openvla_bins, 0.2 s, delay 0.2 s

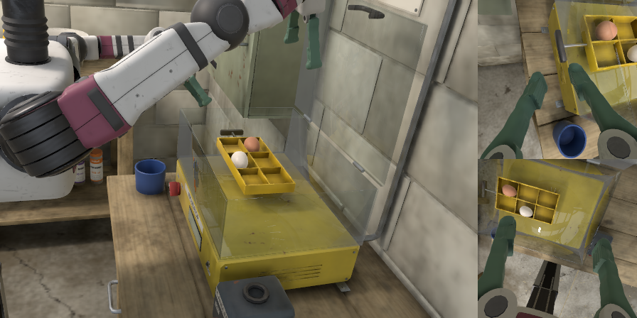R 125 -216 910, 5 76 65, 29 61 -74, 100. L -104 -173 1357, 60 77 24, 33 4 -94, 30. Camera 737, 12 -88 -46

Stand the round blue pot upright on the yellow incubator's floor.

130 114 121 128 128 128 255 130 114 121 128 128 128 78
